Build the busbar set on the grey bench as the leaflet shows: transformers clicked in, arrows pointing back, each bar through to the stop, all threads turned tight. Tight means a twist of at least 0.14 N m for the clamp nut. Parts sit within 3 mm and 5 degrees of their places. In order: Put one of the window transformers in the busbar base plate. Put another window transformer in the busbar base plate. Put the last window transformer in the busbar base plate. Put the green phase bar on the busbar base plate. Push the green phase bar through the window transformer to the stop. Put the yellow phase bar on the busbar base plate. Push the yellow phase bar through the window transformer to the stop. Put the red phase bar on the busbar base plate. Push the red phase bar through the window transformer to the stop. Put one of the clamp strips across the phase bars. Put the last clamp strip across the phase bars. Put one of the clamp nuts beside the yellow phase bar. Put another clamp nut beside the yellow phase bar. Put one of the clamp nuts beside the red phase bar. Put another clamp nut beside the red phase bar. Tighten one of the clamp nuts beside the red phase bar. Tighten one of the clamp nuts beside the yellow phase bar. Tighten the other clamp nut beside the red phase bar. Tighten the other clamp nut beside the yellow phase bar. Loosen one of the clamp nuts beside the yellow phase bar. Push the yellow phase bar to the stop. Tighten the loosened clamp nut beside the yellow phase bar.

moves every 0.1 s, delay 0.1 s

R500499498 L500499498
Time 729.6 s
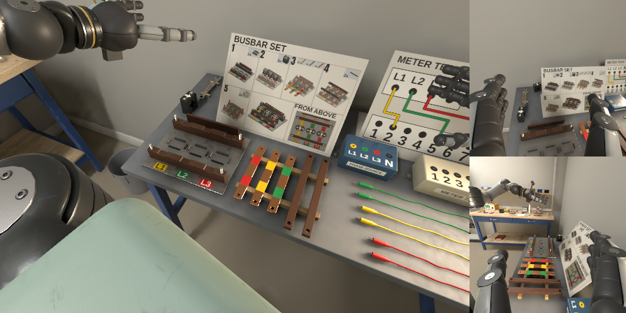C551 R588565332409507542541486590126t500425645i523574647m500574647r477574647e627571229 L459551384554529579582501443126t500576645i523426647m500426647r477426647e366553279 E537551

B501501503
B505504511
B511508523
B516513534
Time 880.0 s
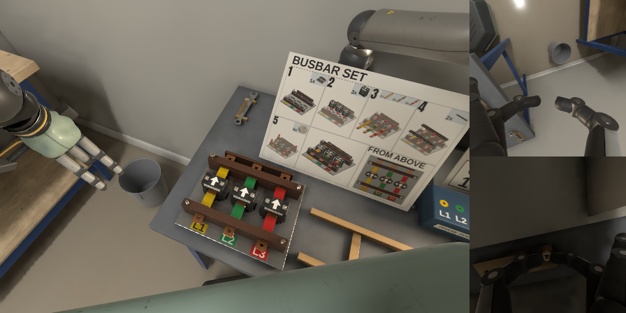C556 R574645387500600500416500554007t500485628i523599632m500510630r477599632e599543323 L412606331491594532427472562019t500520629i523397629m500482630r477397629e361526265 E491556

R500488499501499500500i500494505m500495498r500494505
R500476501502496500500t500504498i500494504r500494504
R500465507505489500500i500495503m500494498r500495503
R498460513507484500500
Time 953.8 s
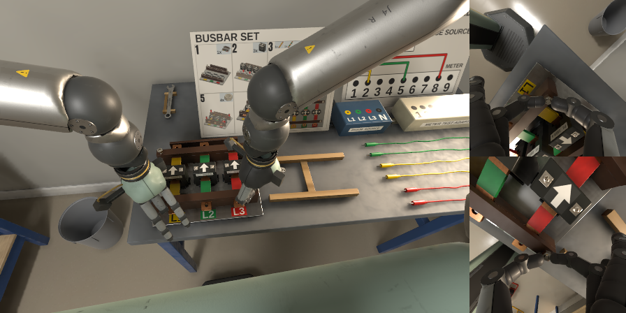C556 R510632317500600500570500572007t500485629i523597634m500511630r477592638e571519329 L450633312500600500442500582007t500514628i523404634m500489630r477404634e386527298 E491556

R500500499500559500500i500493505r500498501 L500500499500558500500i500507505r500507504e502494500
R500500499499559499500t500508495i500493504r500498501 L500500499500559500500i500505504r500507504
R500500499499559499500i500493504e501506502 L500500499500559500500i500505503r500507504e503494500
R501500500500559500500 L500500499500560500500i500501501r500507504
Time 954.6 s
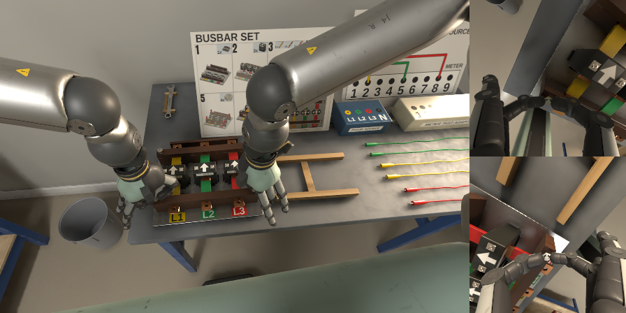C556 R510632317500600500558500419007t500486628i523582644m500511630r477584643e573525330 L450633312500600500591500541007t500514628i523415643m500489630r477420644e388522297 E491556

R501500499499560500500e504507501 L500500500500560500500e505493500
R502500499500555500500 L500500500500555500500
R502500499500535500500 L501500500500535500500
L501499500500512500500
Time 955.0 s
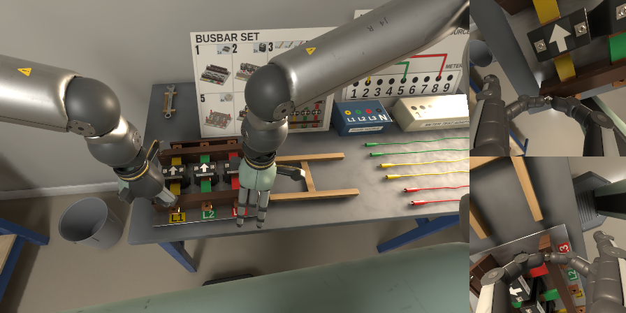C556 R509632317500600500475500403007t500486628i523578645m500511630r477584643e573527331 L449633312500600500590500457007t500514628i523416643m500489630r477421645e390519297 E491556

L501499500500502500500
hold
Rt500506497m500490495r500504498 Lt500494497i500496498m500510495
R502500499500498500500t500502499m500497498r500501499 L501500500500498500500t500498499i500499499m500504498
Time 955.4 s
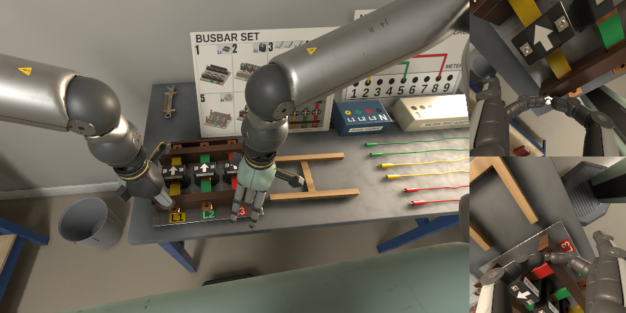C556 R509632317500600500465500406007t500486628i523578645m500511630r477584643e574528331 L449633312500600500585500448007t500514628i523416643m500489630r477421645e390519297 E491556

R502500499500496500500t500499500m500501500r500499500 L501500500500496500500t500501500i500501500m500499500
R502500499500491500500 L501500499500492500500
R502501499500485500500t500498500m500501500 L501500499500485500500t500501500m500499500
R501500499501471500500t500498500m500501500r500502499 L500500499500471501500t500502500i500498500m500499500
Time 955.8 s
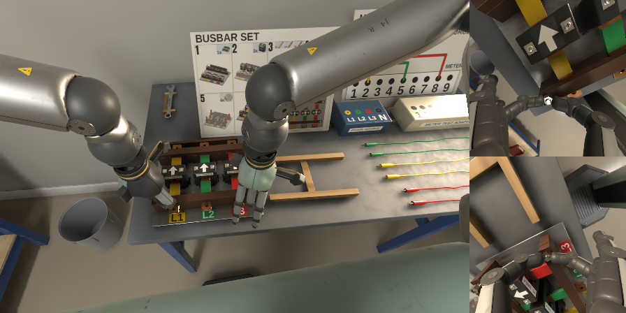C556 R510632317500600500474500403009t500485628i523578645m500512630r477584643e574528331 L449633312500600500590500456010t500515628i523417643m500487631r477421645e390519297 E491556

R501500499501457500500t500496500i500505498m500504500r500504498e497494499 L500500499500457501500t500503500i500496498m500497500r500496498e499504501
R501500499501447500500t500497500 L500500498500447500500t500504500
R500499499500443500500m500503500 L501499498500443500500m500497499
R500499499500441500500t500500501i500509494m500501500r500507496e498493499 L501499499501441500500t500501500i500494496m500499499r500492495e498506501
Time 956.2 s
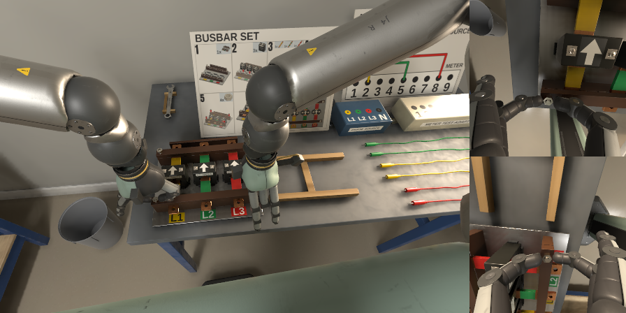C556 R510632317500600500539500408016t500482628i523582644m500515630r477587641e573526330 L449633312500600499598500521015t500518628i523413641m500485631r477418643e388521297 E491556

R500499500500440501500i500511493r500510493 L500500499501440501500t500499500i500490493r500487492
R500499499501440501500i500512492r500508494e498492498 L501500499500440500500r500487491
R501500499501441500500i500512491r500505496 L501499499500441500500i500493494m500500501r500488491
R500499499501440500500i500509493r500505496 L500499499500440500500i500495495r500492493e499503500
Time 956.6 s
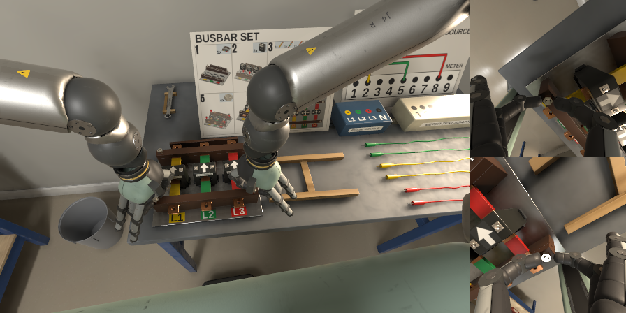C556 R510633317500600500596500472016t500482629i523594636m500516630r477596635e572523330 L449633312500600500545500589016t500518628i523404635m500484630r477405635e387524297 E491556

R500499500500440500500r500505495 L501500499500440500500r500494495
R500499500500440500500r500504496e497492498 L501499499500440501500i500492493
R500500500500440501500i500502498r500503497 L501499499500440501500
R501499499501440501500 L501499499501440500500
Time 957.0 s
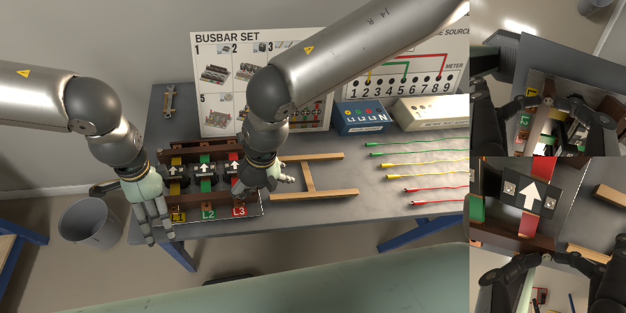C556 R510633317500600500575500567016t500482629i523601630m500516630r477598633e570519329 L450633311500600500449500586016t500517628i523400631m500484631r477398629e386527298 E491556

R500499499501444500500r500504496e497495499 L501500499501444500500i500497498
R500499499500465500500 L500500499500465500500
R500500499500487500500r500504496 L500499500
Rr500504496
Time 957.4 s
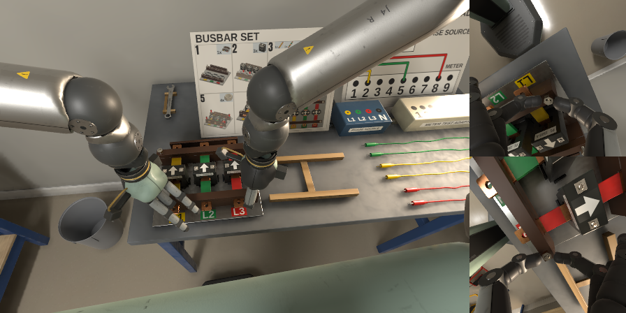C556 R510633317500600500530500595016t500482629i523602629m500516630r477598633e570518328 L450634312500600500412500548016t500517628i523398629m500484631r477398629e386529298 E491556

hold
Rt500502500m500498500 Lt500499501m500502500
R500499499500501500500t500505500m500495500 Lt500496501m500505500
R500499499500502500500 L501499499500502500500t500495500m500505499
R500499499500503500500t500502500m500495500 L501499499500503500500m500506500
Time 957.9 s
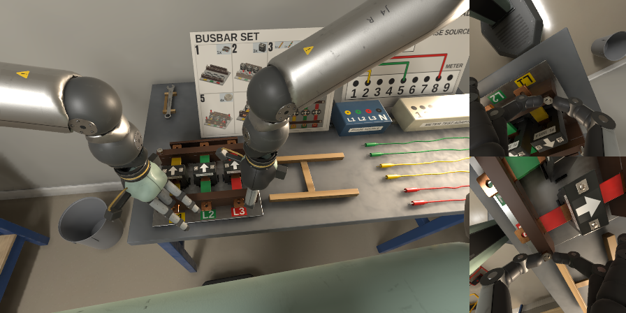C556 R510633317500600500531500595010t500485630i523602629m500513631r477598633e570518328 L450633312500600500413500549010t500515629i523397629m500487631r477398629e385529298 E491556

R501499500500505500500t500499499m500499500 L500500499500505500500t500500499m500501499
R501500500500510500500t500502497i500498502m500495497r500503497 L500500499500510500500t500498498i500503502m500506497r500502502
R500500499500516500500t500506496i500495504m500491494r500501500e500500500 L500500499500516500500t500495496i500506505m500510493r500505504e502496501
R500499499500529500500t500509495i500494505m500488493r500497502 L500499499500529500500t500493495i500506505m500513492r500506505
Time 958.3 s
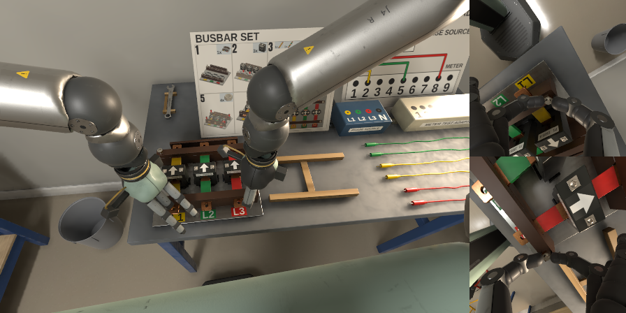C556 R510633317500600500542500591009t500485629i523602630m500511630r477598633e570518328 L450634312500600500419500558008t500515629i523399630m500488631r477399630e385529298 E491556

R500499499500542500500t500508496i500494505m500489494r500495504 L500499499500542500500t500493496i500506505m500512493r500506505
R501500499500551500500t500508496i500494505r500494505 L500499499500551500500i500506505m500513493r500506505
R501500499500556500500i500493505m500488494r500493505e503506502 L500499499500556500500t500493497i500507505r500507505e503494500
R501500499499559500500i500493504r500495503 L500500499500559500500i500507504r500507504
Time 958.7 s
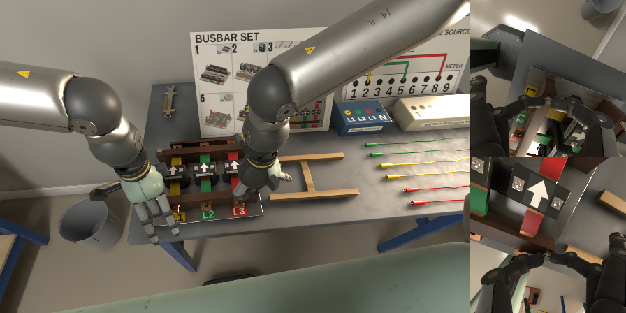C556 R510633317500600500588500547007t500485629i523594636m500510630r477593637e571520329 L450633312500600500471500596007t500514628i523406636m500489630r477406636e386527298 E491556

R501500499499560500500i500493504r500497502 L500500499500560500500i500507504r500507504e503493500
R500500499499559500500t500509495i500493504r500496502 L499500499500559500500i500507504r500507504
R500500499500559499500i500493504r500495503e500505502 L499500500500559500500i500507504r500507504
R500500499500559499500i500493504 L499500500500559500500i500507504r500507504
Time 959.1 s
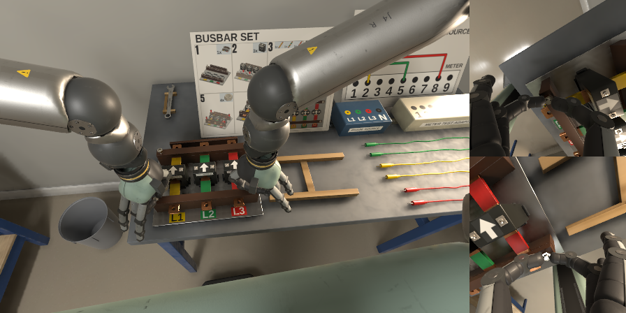C556 R510632317500600500592500461007t500485629i523585641m500510630r477587641e573523330 L449633312500600500556500583007t500514628i523415641m500489630r477415641e387524298 E491556

R501500499500559500500i500493503r500496502 L499500500500559500500i500506503r500506503e504493500
R501500499499559500500 L500500500500559500500
R501500499499560500500e500506501 L500500499500559500500
R501500499499559499500m500488493r500498501 L500500499500559500500
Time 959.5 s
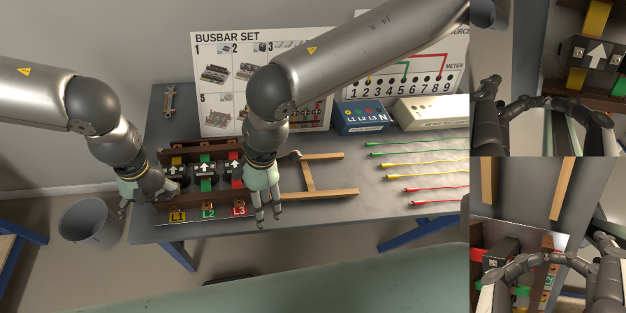C556 R509632317500600500529500404007t500486629i523578645m500510630r477582643e573526330 L449633312500600500600500509007t500514628i523421645m500489630r477421645e388521297 E491556

R501500498500556499500 L500500499500556500500e505493501
R501500498500535500500 L500500499500535500500
R502500498500513500500
R502500498500502500500 L501500499500502500500
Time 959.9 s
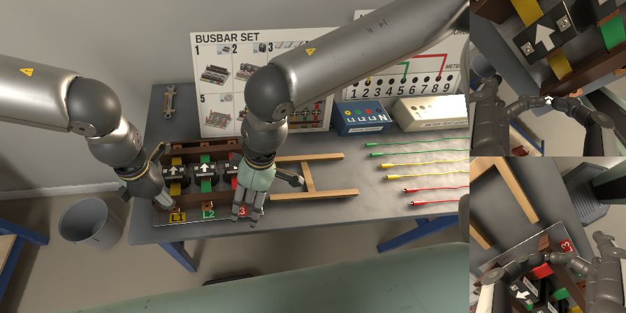C556 R509633317500600500464500407007t500486629i523577645m500510630r477581644e573528331 L449634312500600500585500448007t500514628i523422645m500489630r477421645e390519297 E491556

hold
hold
R502500499500498500500t500506497m500491495r500499500 L501500499500498500500t500494497m500510494
R502500499500496500500t500502499m500497498 L501500499500496500500t500498499m500504498
